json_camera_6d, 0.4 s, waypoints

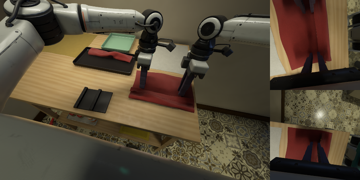R 217 5 484, -6 74 67, -23 65 -73, 20. L 38 -30 509, -5 74 68, -23 65 -72, 20. Base. Head 14 54. Camera 424, 0 -58 -81
{"right": {"position": [0.217, 0.005, 0.484], "rotation": [0.971, 0.196, -0.135, -0.232, 0.648, -0.726], "gripper": 0.020}, "left": {"position": [0.038, -0.030, 0.509], "rotation": [0.972, 0.193, -0.135, -0.230, 0.650, -0.725], "gripper": 0.020}, "base": [0.000, 0.000, 0.000], "head": [0.251, 0.948]}

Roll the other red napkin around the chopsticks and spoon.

{"right": {"position": [0.222, -0.022, 0.491], "rotation": [0.972, 0.194, -0.136, -0.236, 0.736, -0.634], "gripper": 0.020}, "left": {"position": [0.043, -0.052, 0.513], "rotation": [0.972, 0.192, -0.135, -0.234, 0.741, -0.630], "gripper": 0.020}, "base": [0.000, 0.000, 0.001], "head": [0.251, 0.948]}
